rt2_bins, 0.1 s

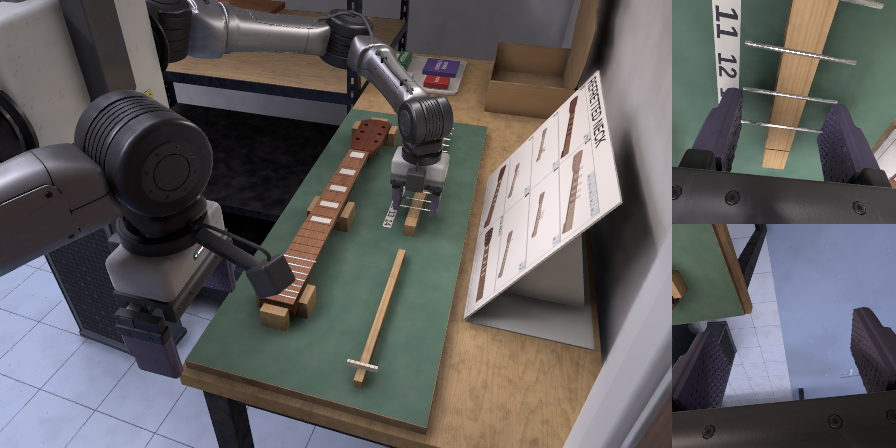R 380 -300 274, 0 0 -100, 0 -100 0, 94. L 515 237 52, 0 0 -100, 100 -2 0, 59. Base. Camera 606 -572 638, -23 75 -62, 96 29 -1

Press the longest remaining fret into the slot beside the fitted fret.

0 128 128 128 128 128 128 0 125 124 137 128 128 128 124 128 128 128
